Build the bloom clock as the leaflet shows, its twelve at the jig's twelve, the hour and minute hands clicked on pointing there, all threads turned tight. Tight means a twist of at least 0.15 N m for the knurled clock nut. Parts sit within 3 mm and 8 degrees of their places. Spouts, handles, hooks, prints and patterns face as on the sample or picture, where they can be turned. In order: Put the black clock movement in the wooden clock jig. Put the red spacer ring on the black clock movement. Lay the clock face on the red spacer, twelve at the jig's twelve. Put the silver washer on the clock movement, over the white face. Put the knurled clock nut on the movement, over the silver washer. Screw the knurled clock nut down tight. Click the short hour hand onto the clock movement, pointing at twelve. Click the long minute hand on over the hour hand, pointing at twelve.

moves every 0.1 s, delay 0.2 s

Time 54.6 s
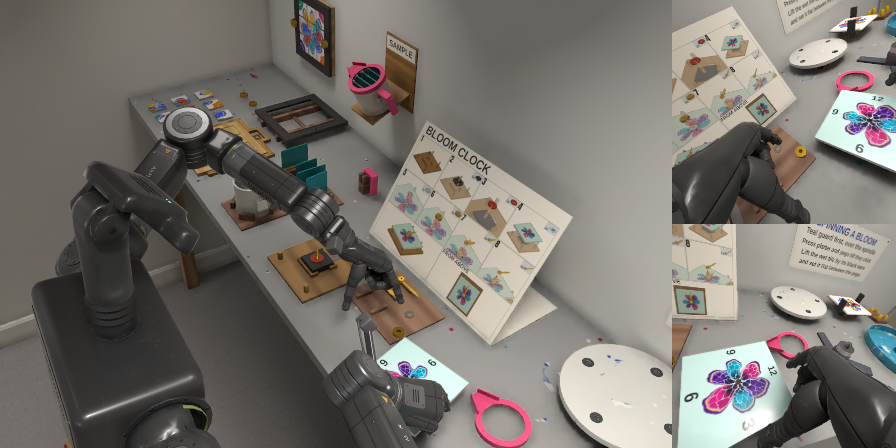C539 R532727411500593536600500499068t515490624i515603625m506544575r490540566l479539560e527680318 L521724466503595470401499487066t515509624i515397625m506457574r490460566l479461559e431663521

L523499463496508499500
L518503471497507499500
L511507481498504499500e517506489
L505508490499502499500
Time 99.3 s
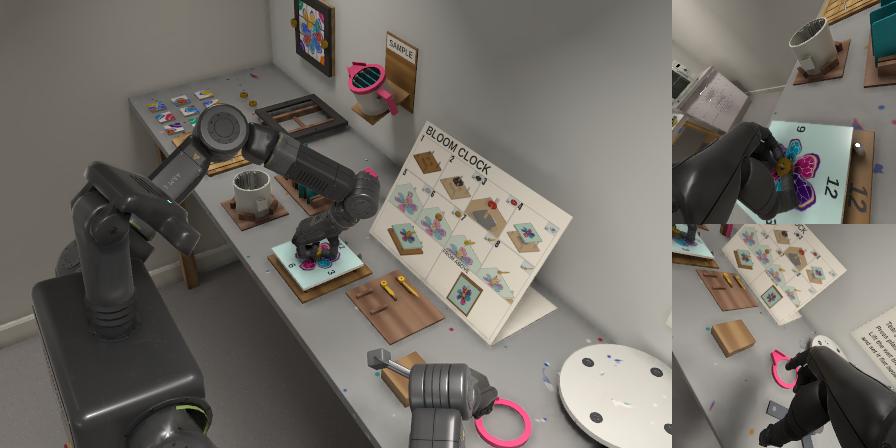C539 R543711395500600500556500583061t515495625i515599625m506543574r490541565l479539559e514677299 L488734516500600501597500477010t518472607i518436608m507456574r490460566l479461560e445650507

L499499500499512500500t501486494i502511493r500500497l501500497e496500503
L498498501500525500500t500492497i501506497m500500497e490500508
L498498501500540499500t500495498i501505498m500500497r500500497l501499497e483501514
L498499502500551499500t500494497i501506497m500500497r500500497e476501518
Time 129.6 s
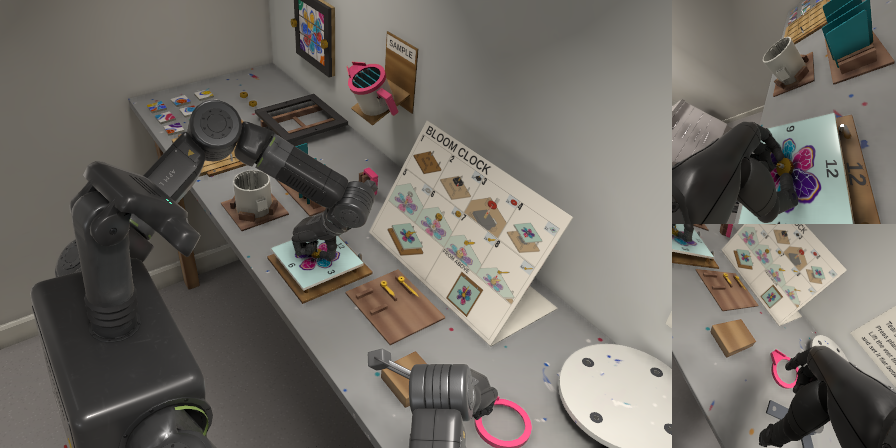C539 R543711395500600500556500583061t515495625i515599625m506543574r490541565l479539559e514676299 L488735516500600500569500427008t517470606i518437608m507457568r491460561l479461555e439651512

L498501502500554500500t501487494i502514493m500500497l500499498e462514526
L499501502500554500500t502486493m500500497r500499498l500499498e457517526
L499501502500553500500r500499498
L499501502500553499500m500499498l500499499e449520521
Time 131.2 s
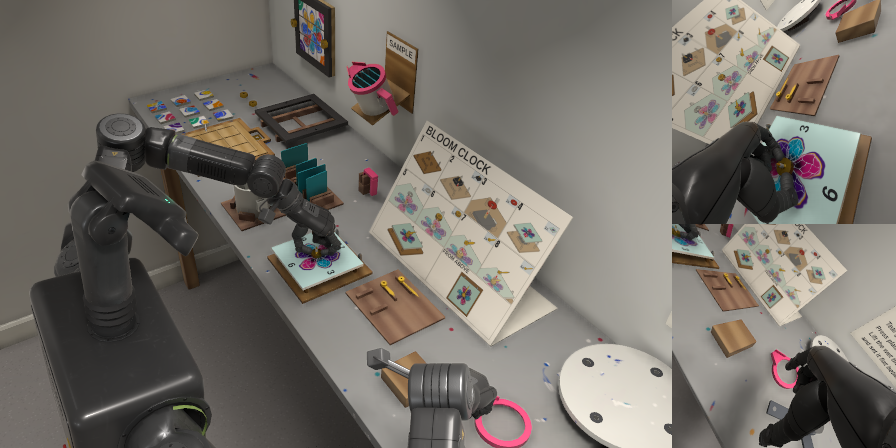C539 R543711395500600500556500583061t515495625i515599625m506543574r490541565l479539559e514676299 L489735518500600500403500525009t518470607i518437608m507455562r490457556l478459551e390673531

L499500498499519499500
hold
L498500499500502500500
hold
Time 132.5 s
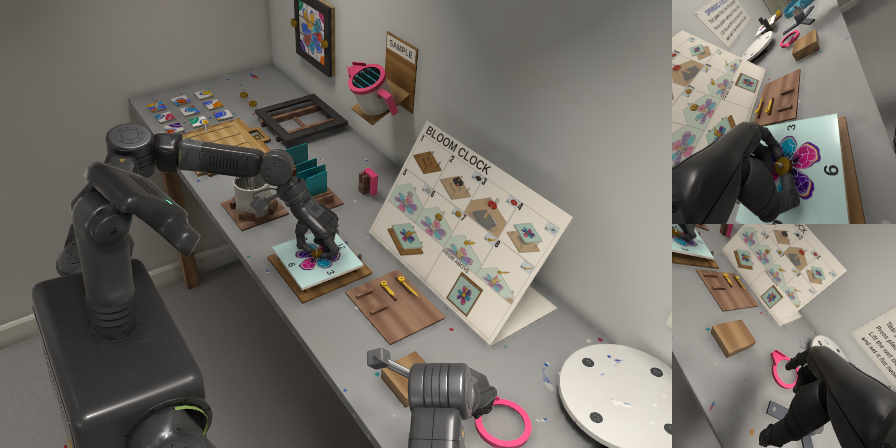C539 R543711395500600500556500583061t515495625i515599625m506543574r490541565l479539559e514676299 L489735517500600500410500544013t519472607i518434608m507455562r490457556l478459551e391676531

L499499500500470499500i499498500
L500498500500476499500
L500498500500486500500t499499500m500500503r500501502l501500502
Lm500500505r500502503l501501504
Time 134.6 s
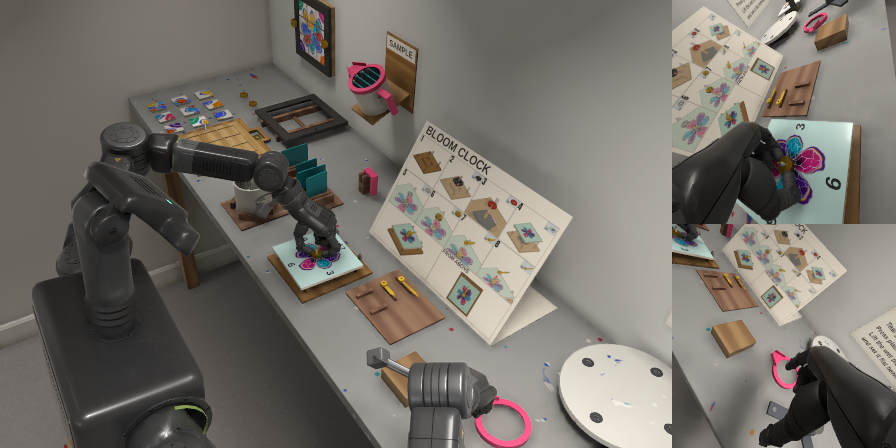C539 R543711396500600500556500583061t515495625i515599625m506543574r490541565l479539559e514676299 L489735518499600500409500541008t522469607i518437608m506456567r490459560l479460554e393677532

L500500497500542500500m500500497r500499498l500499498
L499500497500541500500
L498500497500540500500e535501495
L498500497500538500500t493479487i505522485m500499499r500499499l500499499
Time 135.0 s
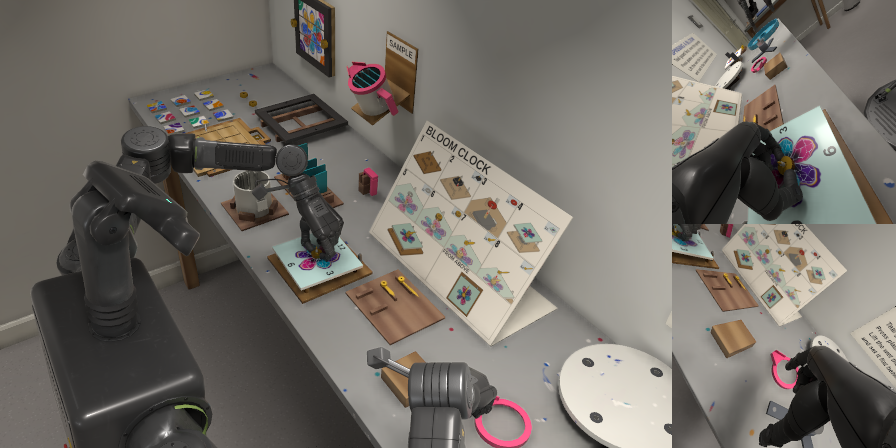C539 R543711395500600500556500583061t515495625i515599625m506543574r490541565l479539559e514676299 L490735517500600500452500588007t525469607i518437609m506456564r490459557l478459552e405679531

L497500497501533500500
L497500498501528500500
L497500498501520501500
L497500499501511501500
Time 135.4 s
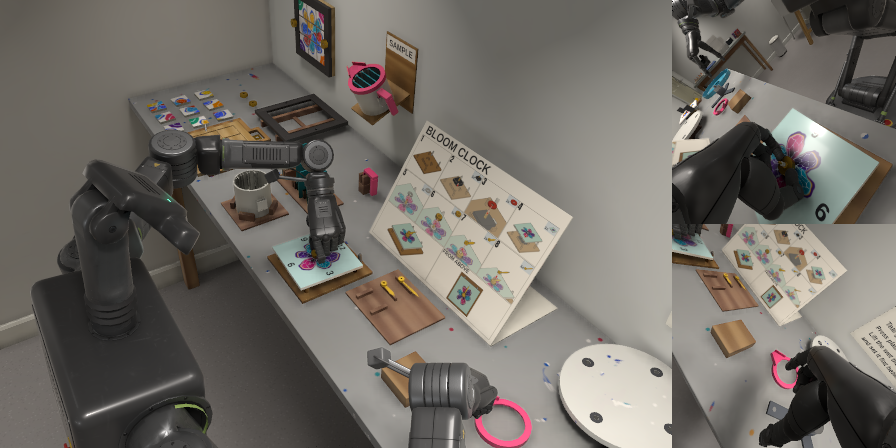C539 R543711395500600500556500583061t515495625i515599625m506543574r490541565l479539559e514676299 L490735517501600499492501600008t526469607i517437609m506455563r490458556l478458551e418679529

Lt490479486i505522484r499499499
hold
hold
Lt497489494i503513493
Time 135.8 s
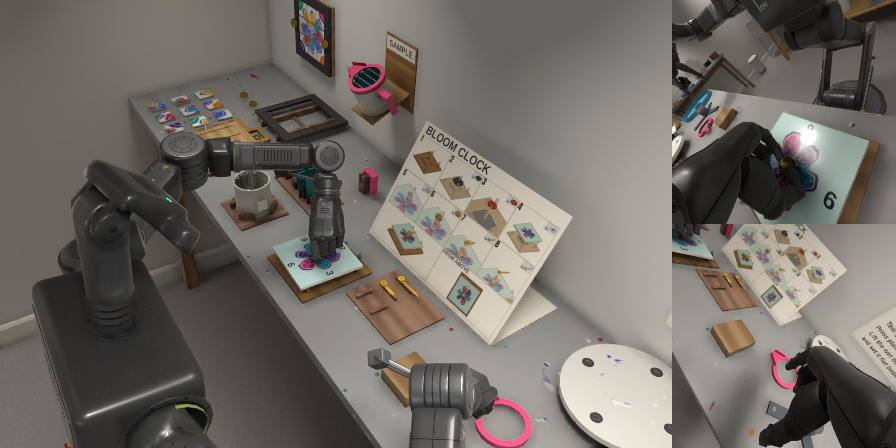C539 R543711395500600500556500583061t515495625i515599625m506543574r490541565l479539559e514676299 L490735516501600500504500600008t527469607i517437609m506455563r490457556l478458551e420680528

Lt501500500i500501500r501501500
Lt500501500i500499500
Lt500502500i500498500
L498494501t499503501i499497500
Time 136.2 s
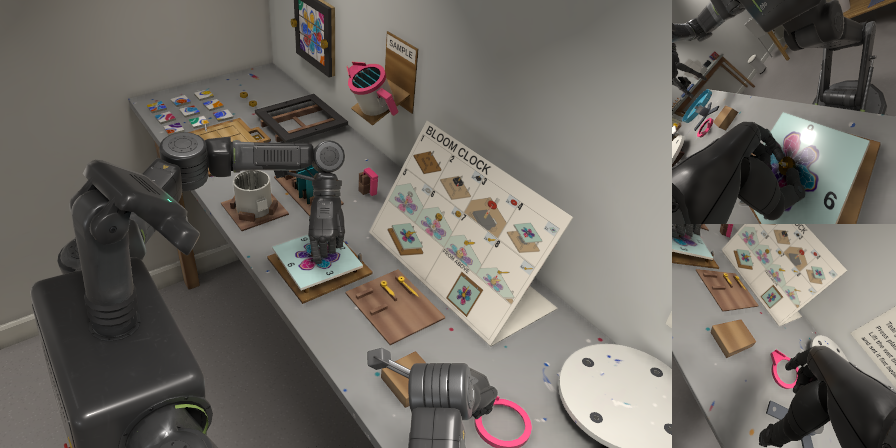C539 R543711395500600500556500583061t515495625i515599625m506543574r490541565l479539559e514676299 L490735516500600500505500600008t528469607i518437609m506455563r490457556l478458551e420680528

L499488501500499500500t499503501i499497500
L503485499500492500500t500503500i500496500
L506485496500484500500t496502499i500497499m500501504r500501504l500500502e491491502
L511488493500474500500t494501499i500499499m500502507l501502505
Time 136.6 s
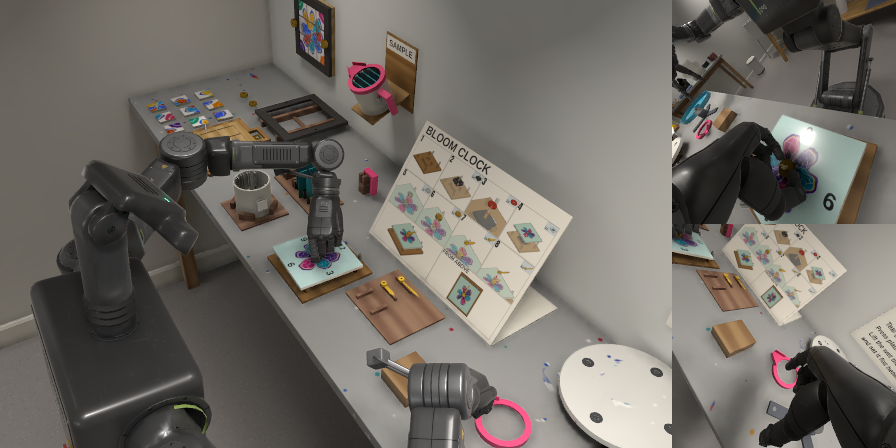C539 R543711395500600500556500583061t515495625i515599625m506543574r490541565l479539559e514676299 L490732516500600500501500600014t527473608i517433609m506455563r491458556l478458551e419678528

L514492492500467500500t492500499i500500499m500502508r500501508l501503506
L517495491499462499500m500500506l500501503
L519496490499460499500t496500500m500499504l500500502e481492503
L519498489500459499500m500499503r499500502l500500502
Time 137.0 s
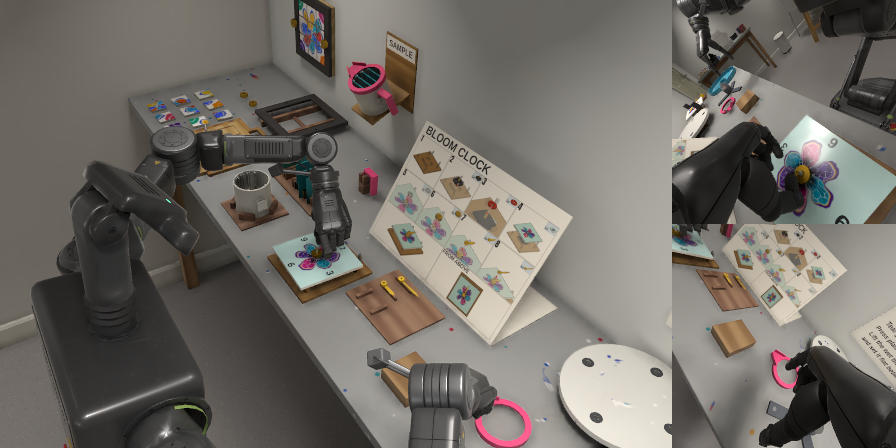C539 R543711395500600500556500583061t515495625i515599625m506543574r490541565l479539559e514676299 L496728513500600500459500591014t520473606i517432608m506457571r491459563l479460556e413676530

L519499489500460499500r499500502
L518500489500461499500
L518499489500462499500l500500501e499478497
Re501504500 L517498490500463498500e506470494
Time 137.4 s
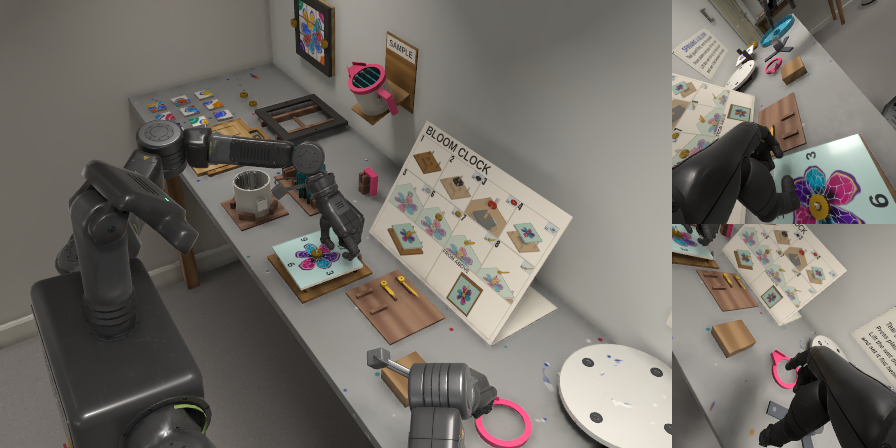C539 R543711395500600500556500583061t515495625i515599625m506543574r490541565l479539559e514676299 L504728509500600499416501555015t518474607i517432608m506456574r490459566l478460558e408672530

L515498490500466498500e510468491
L514499490500467499500l501501501e515476491
L515499491499468500500e520491493
L515499492500467499500e523506496
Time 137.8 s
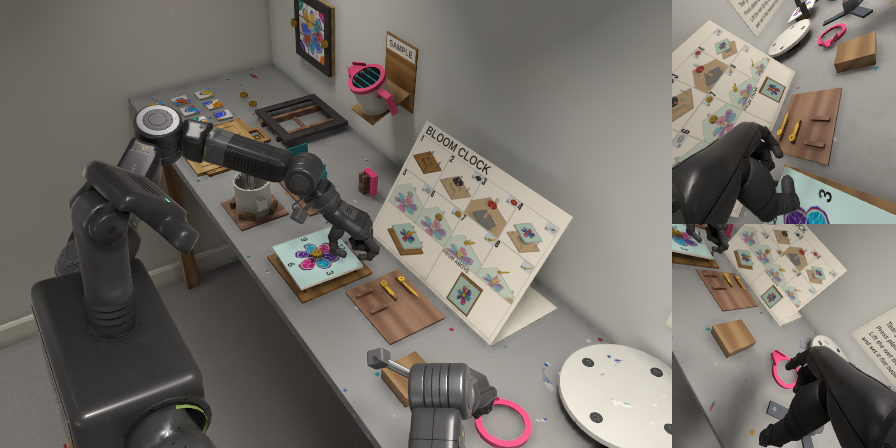C539 R543711395500600500556500583061t515495625i515599625m506543574r490541565l479539559e514677299 L510728505502600500401502515015t518474607i517432608m506456574r490459566l478460559e412660527

L516503491500464499500e529507494
L518501490500461499500
L518503490500462499500
L515506491501464499500
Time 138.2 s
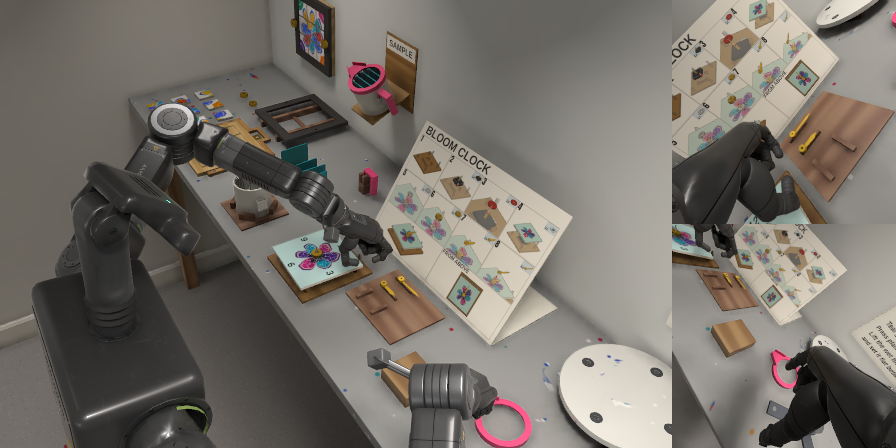C539 R543710395500600500556500583061t515495625i515599625m506543574r490541565l479539559e514676299 L517729502502600501406502467015t518474607i517432608m506456574r490459566l479461559e424661524

L512507493501470499500e537499480
L508507495501476499500e530500482
L504508498500484500500e520503488
L502508498500491500500e512504493
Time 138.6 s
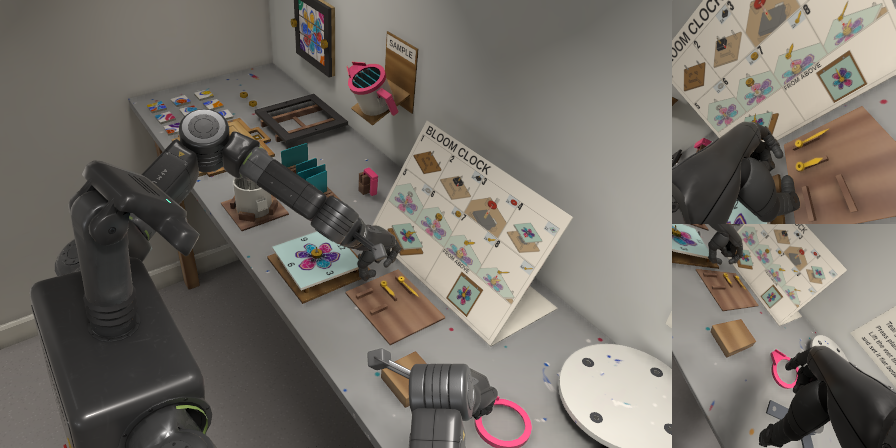C539 R543711395500600500556500583061t515495625i515599625m506543574r490541565l479539559e514677299 L523732498502600503431504428015t518474607i517432608m506456574r490459566l479461559e439661516

L500507499500496500500
L499504500
hold
L499500500
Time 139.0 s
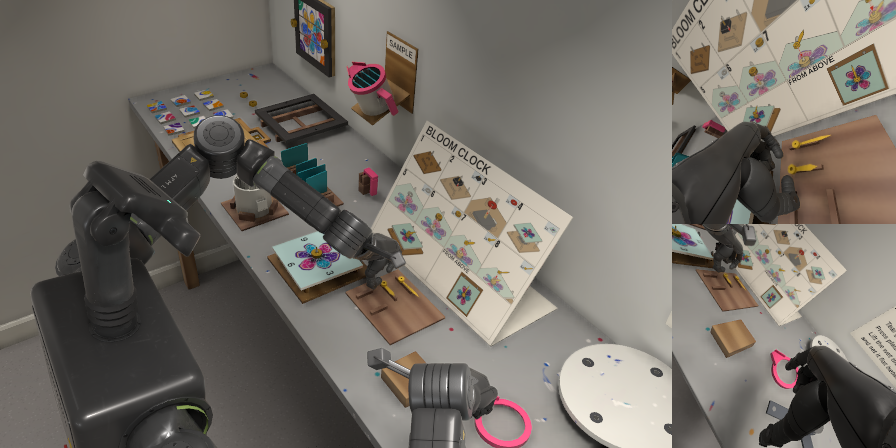C539 R543711395500600500556500583061t515495625i515599625m506543574r490541565l479539559e514677299 L524735498502600503440504420015t518474607i517432608m506456574r490459566l479461559e443663514

hold
hold
L500504502t499499499i500502499
L501508504t500496498i501504498m500500499r500500498l500500499
L501512504t500498499i500502499m500500501r500501500l500499500
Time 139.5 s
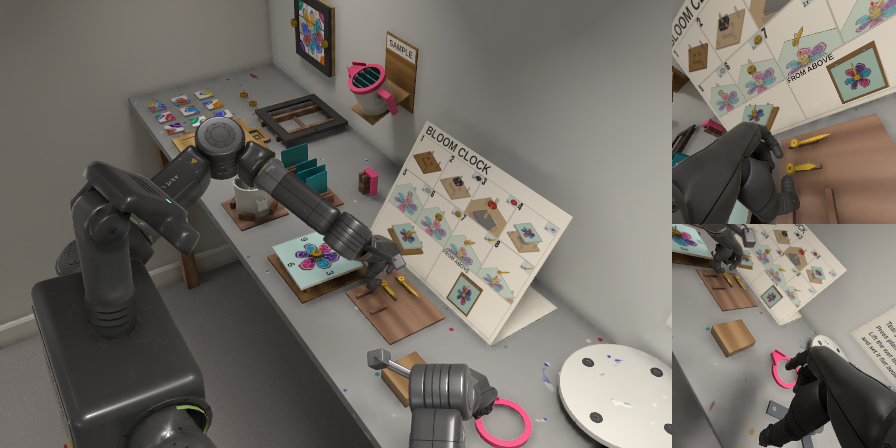C539 R543711395500600500556500583061t515495625i515599625m506543574r490541565l479539559e514677299 L524735498502600503440504420015t518474607i517432608m506456574r490459566l479461559e443663514

L500511502t500500501l500500501
L499509500i500499501m500500501r500500501l500500501
L499504500t500501501
hold
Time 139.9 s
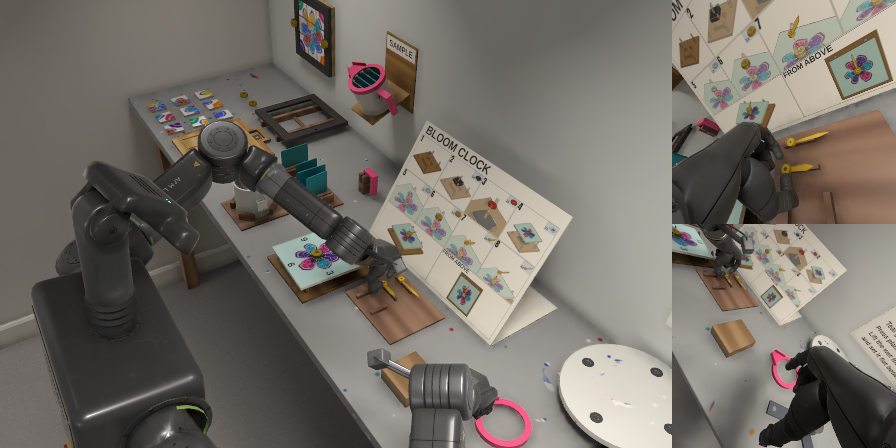C539 R543711395500600500556500583061t515495625i515599625m506543574r490541565l479539559e514677299 L525740499502600503440504420012t517472606i517434607m506457574r490460566l479461560e444666514

hold
hold
Lt500495500i500505500
hold
Li500505500
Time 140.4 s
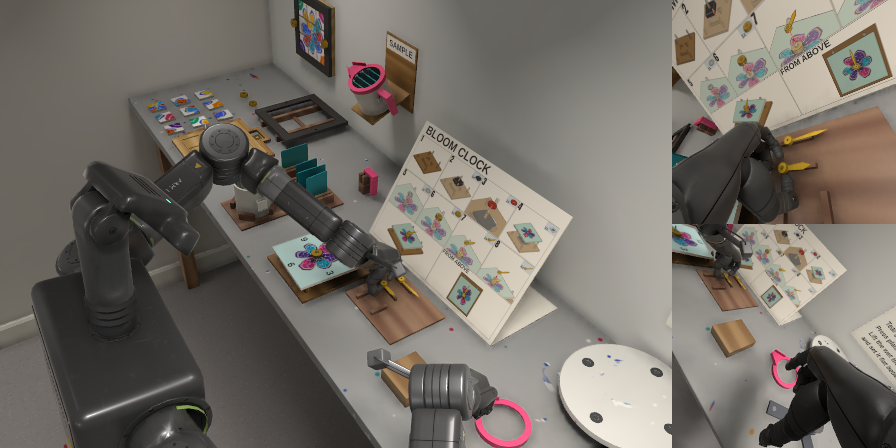C539 R543711395500600500556500583061t515495625i515599625m506543574r490541565l479539559e514677299 L525741499502600503440504420009t517470607i518435608m506456574r490460566l478461560e444666514

Li500505500
Lt500499500i500505500
Lt500499500i500505500
Lt500497500i501505500
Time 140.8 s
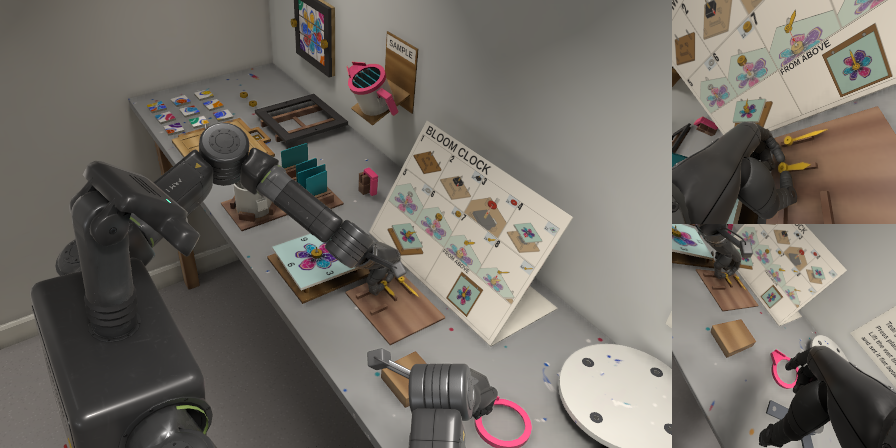C539 R543711395500600500556500583061t515495625i515599625m506543574r490541565l479539559e514677299 L525741499502600503440504420004t517467607i518440608m506457574r490460566l478461560e444666514

Lt500500499i500502499
Lt501498498i501503498m500500498r500500498l501500498
Lt501497497i501504497m500500497r500500497
L499498501t501495498i501505498m500500497l501499497
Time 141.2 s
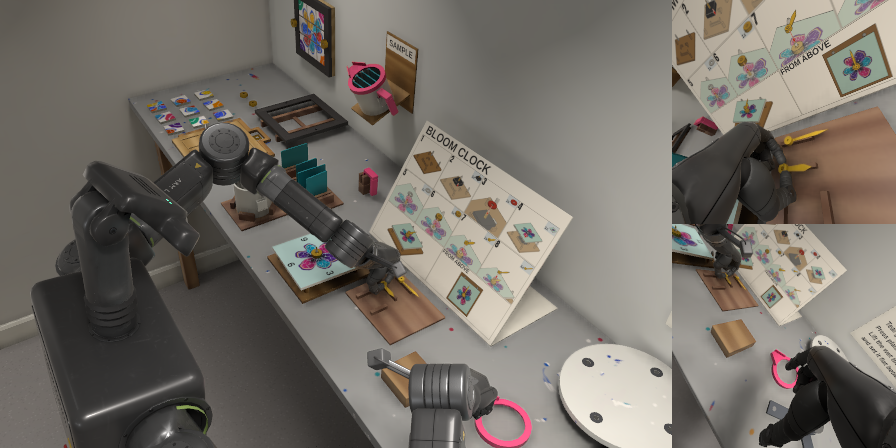C539 R543711395500600500556500583061t515495625i515599625m506543574r490541565l479539559e514677299 L525741499502600503440504420003t517468607i518443608m506457574r490460566l478461559e444666514

L499496500m500500497r500500497
L499494500m500500497r500500497l501500497
L499493500i501505497m500500497l500500498
L499493501t500495498m500500497r500500497l500500498
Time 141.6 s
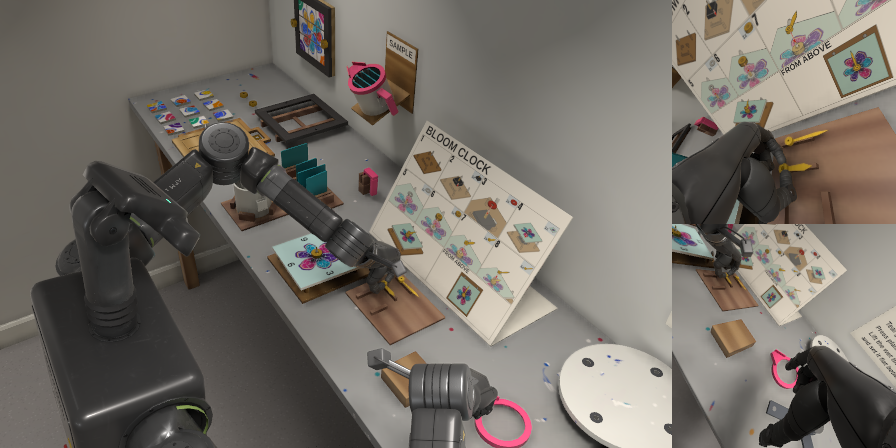C539 R543711395500600500556500583061t515495625i515599625m506543574r490541565l479539559e514677299 L525740499502600503440504420002t518467606i519443608m506456570r490460562l479460556e444666514

L499494501m500500497l500500498
L498496500
L498497500m500500497r500499497l500499498
hold
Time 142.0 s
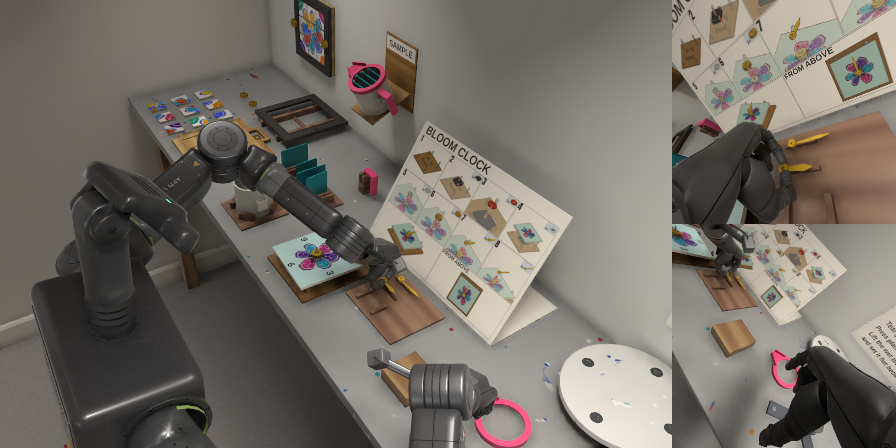C539 R543711395500600500556500583061t515495625i515599625m506543574r490541565l479539559e514677299 L525738499502600503440504420002t518466606i519443608m506456566r490460560l479460554e443665515

hold
Lm500499498r500499499l500499498
L499499500
hold
L499498500i501506497r500499499
L498496501500498500500t500493497i501507496
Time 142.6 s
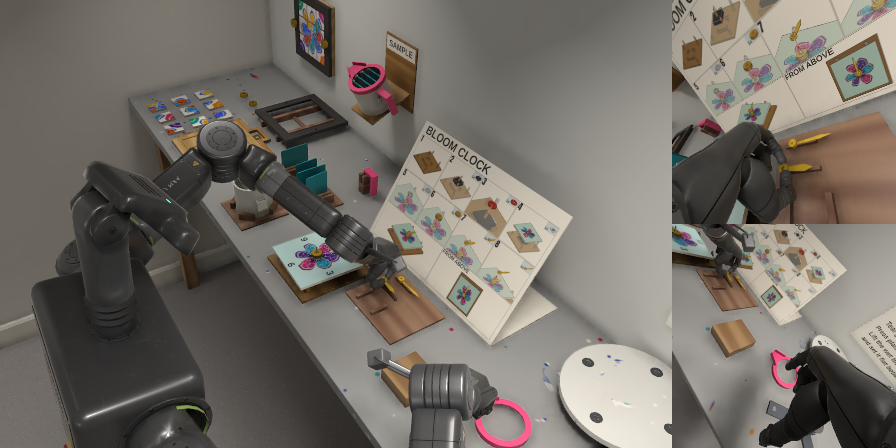C539 R543711395500600500556500583061t515495625i515599625m506543574r490541565l479539559e514677299 L525738499502600503440504420002t518466606i519443608m506455563r490458557l478458551e443665514

L496493502500495500500r500499499e499494499
L492490504499489499500t501492497i501508496e501492497
L487489506499483499500
L481488509499475500500
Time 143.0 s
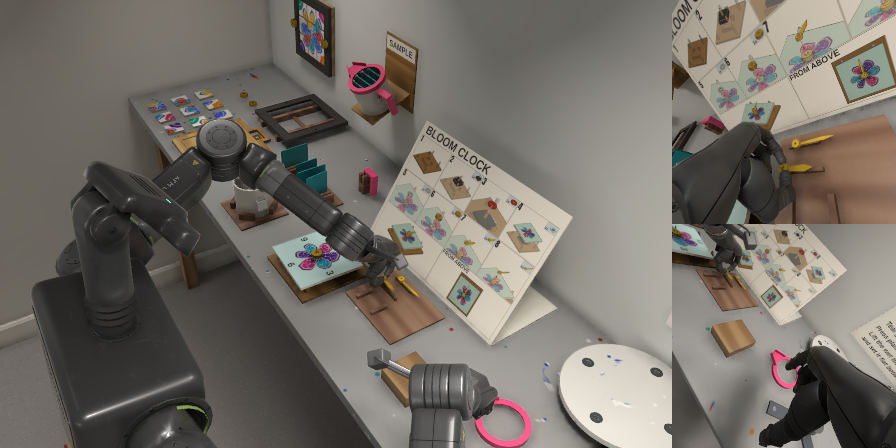C539 R543711395500600500556500583061t515495625i515599625m506543574r490541565l479539559e514677299 L524736499502600503446504416002t518466607i518443608m506455563r490458556l478458551e443663514

L475488511499469500500
L471488513500465500500e502495497
L469490515500462500500e500494498
L468490516499461500500
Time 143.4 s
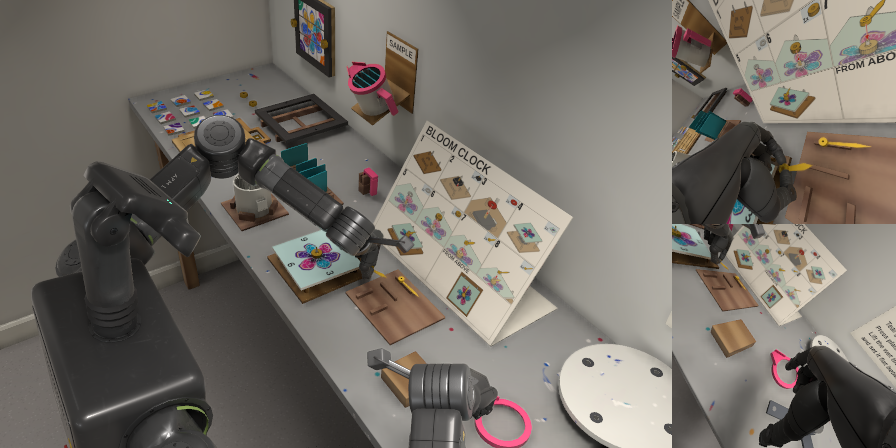C539 R543711395500600500556500583061t515495625i515599625m506543574r490541565l479539559e514677299 L515731503502600503484503401002t518466607i518443609m506455563r490457556l478458551e443661514

L468491516499462500500
Re500500499 L468491516499462500500e495495502
L468492515499463500500e495488499
L471492514500466500500e493483498
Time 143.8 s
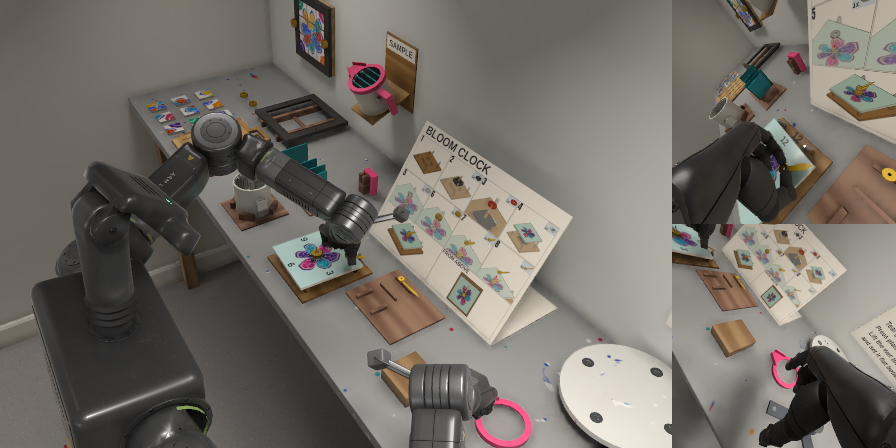C539 R543711395500600500556500583061t515495625i515599625m506543574r490541565l479539559e514677299 L502728510501600502538501407002t518466607i518443609m506455563r490457556l478458551e441660514

L474495512500470500500e494490500
L479498510500475500500e494498503
L483500509499480500500e494503505
L487502507499488500500
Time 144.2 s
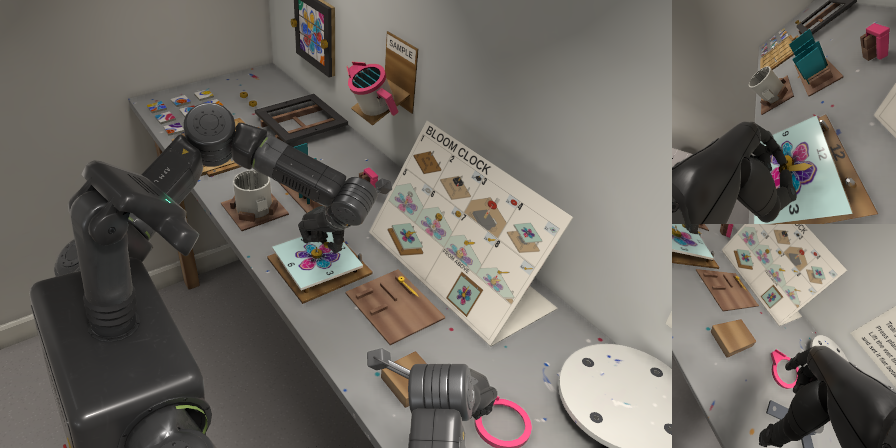C539 R543711395500600500556500583061t515495625i515599625m506543574r490541565l479539559e514677299 L492726515501600502573501432002t518466607i518443609m506455563r490457556l478458551e438656515

L490506504500494500500
L495505502
L498504500
L499501500
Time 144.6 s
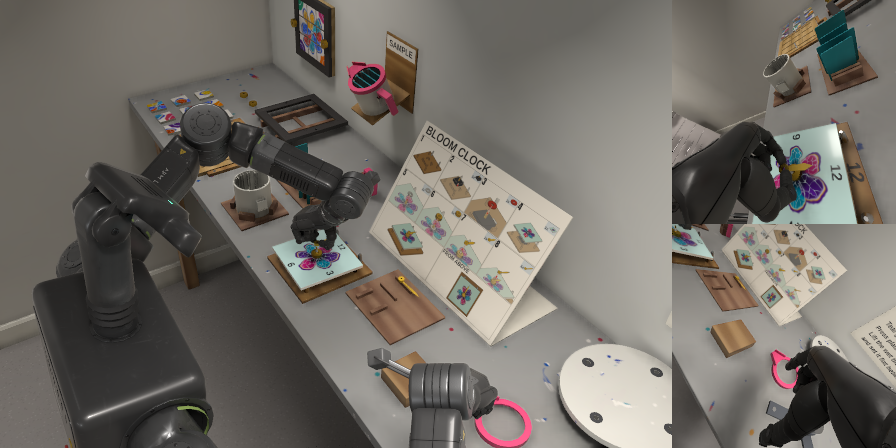C539 R543711395500600500556500583061t515495625i515599625m506543574r490541565l479539559e514677299 L488728517501600502581501442002t518466607i518443609m506455563r490457556l478458551e437657516

hold
hold
L499500500500501500500
L499500500500502500500
L498501500500502500500
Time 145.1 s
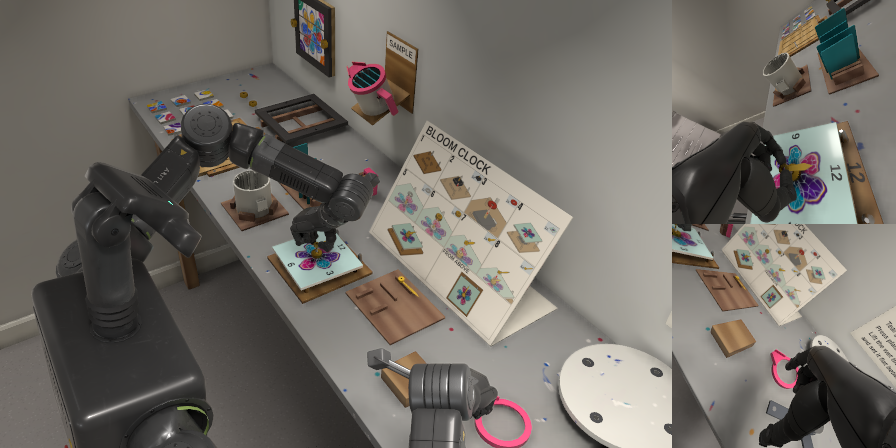C539 R543711395500600500556500583061t515495625i515599625m506543574r490541565l479539559e514677299 L488728516501600502581501441002t518466607i518443609m506455563r490457556l478458551e437657516

L498501500499502500500
L499500500499502500500
L499500500
L499501500
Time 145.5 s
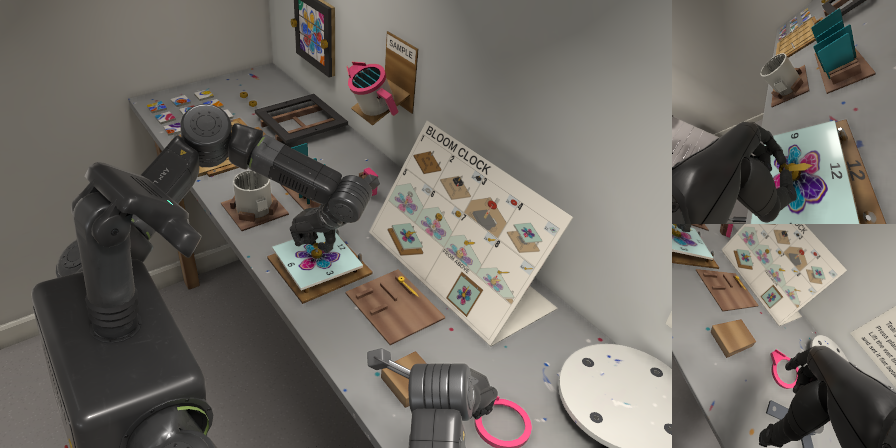C539 R543711395500600500556500583061t515495625i515599625m506543574r490541565l479539559e514677299 L488729516500600501579501439002t518466607i518443609m506455563r490457556l478458551e436657517

L499503500
L499504501
L498505501
L498504500
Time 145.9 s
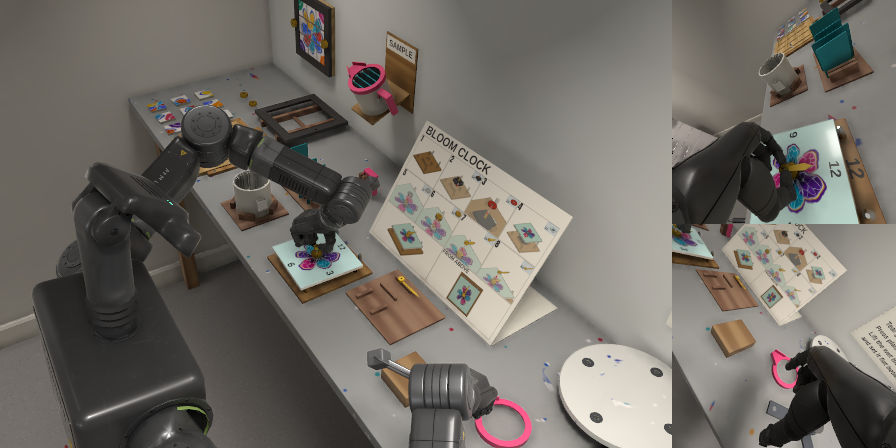C539 R543711395500600500556500583061t515495625i515599625m506543574r490541565l479539559e514677299 L488730516500600501579501438002t518466607i518443609m506455563r490457556l478458551e437658517

L499503500
L499502500
hold
hold
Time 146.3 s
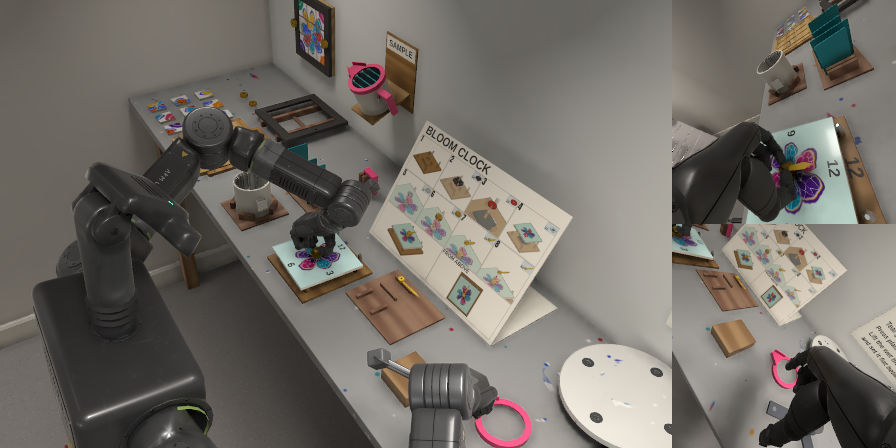C539 R543711395500600500556500583061t515495625i515599625m506543574r490541565l479539559e514677299 L488732516500600501579501438002t518466607i518443609m506455563r490457556l478458551e437659517

Lt500493497i502508495
hold
hold
L499499500500503500500t500488493i502513491m500500501r500500501l501500501
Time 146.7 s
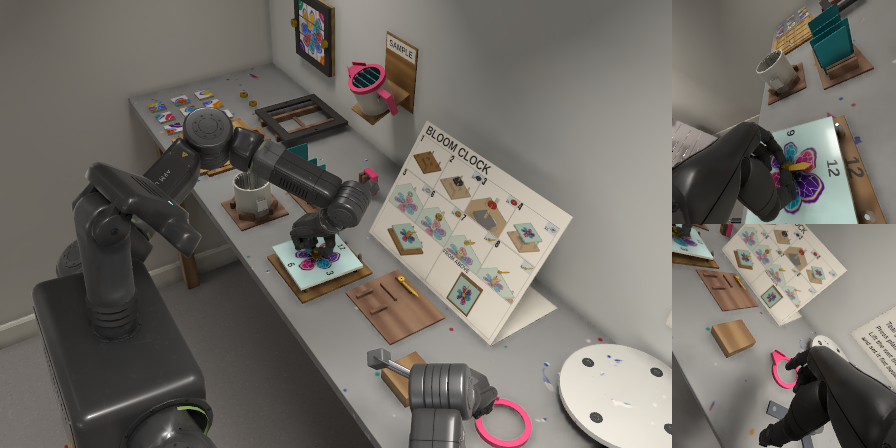C539 R543711395500600500556500583061t515495625i515599625m506543574r490541565l479539559e514677299 L488732516500600501579501438002t518466607i519443608m506455563r490457556l478458551e437659517

L499499500500505500500t502480488i504520486
Lt502478486i504522483
Lr499499499
Lt502480488m500500499
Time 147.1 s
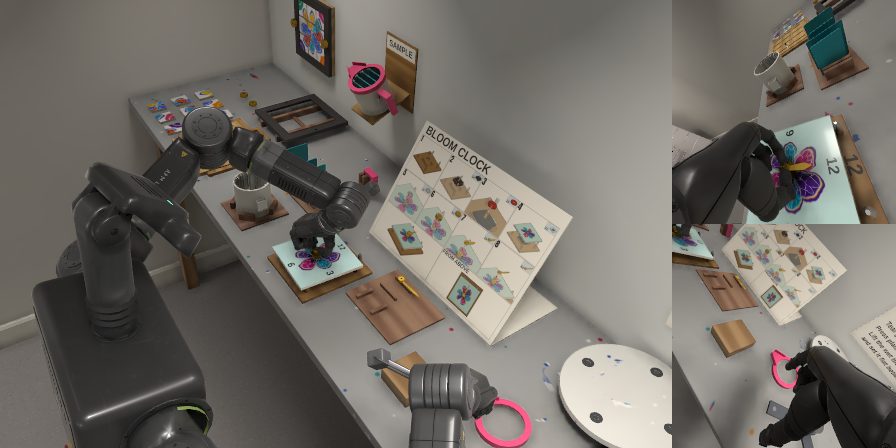C539 R543711395500600500556500583061t515495625i515599625m506543574r490541565l479539559e514677299 L488732516500600501576501435000t518464605i519443608m506455564r490457557l479458551e436659517

L498499499
hold
L498499499
hold
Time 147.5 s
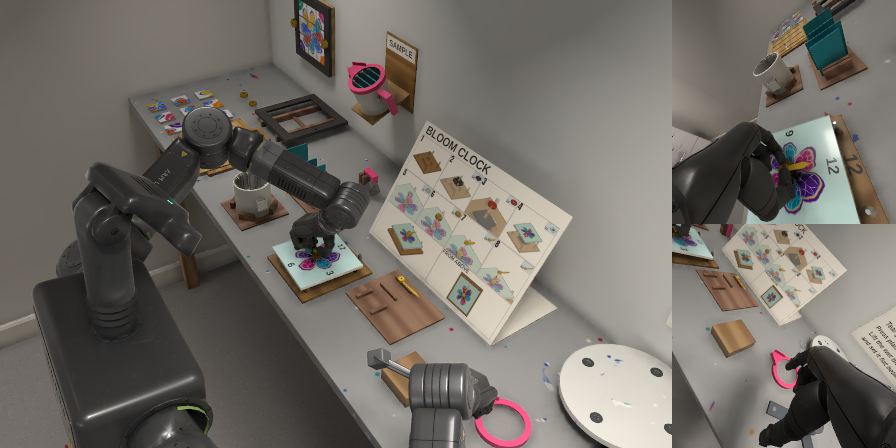C539 R543711395500600500556500583061t515495625i515599625m506543574r490541565l479539559e514677299 L488732516500600501576501435000t518464605i519443608m506455563r490457556l479458551e436659517

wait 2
L498501499
L498503499
L498505499
L498507499
L498509499t502481490i505522483l500500499
L498511499
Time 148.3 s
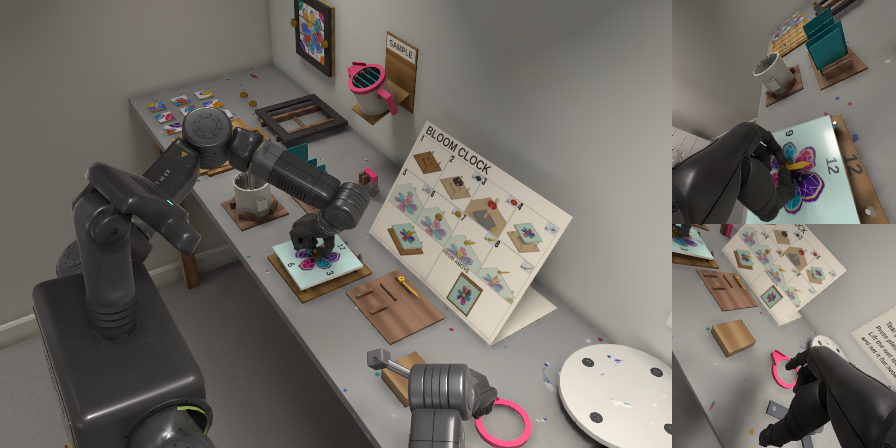C539 R543711395500600500556500583061t515495625i515599625m506543574r490541565l479539559e514677299 L488733516501600502576501435000t518464604i519443608m506455563r490457556l479458551e437659517

L498509500
L498509500t503480490i504521487
L498510499
Lt503479488i504520489
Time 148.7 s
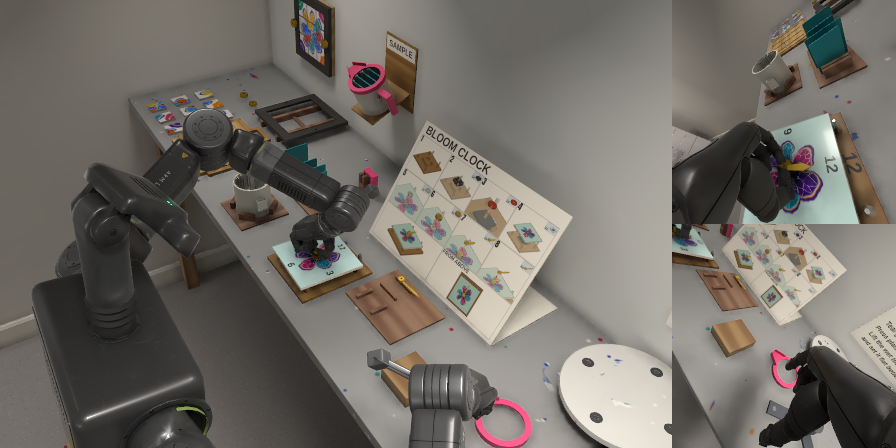C539 R543711395500600500556500583061t515495625i515599625m506543574r490541565l479539559e514677299 L488734516501600502576501435000t517465604i519444605m506455563r490457556l478458550e437660517

L498508500
L498506500
L498503500
L498501500
L498499500
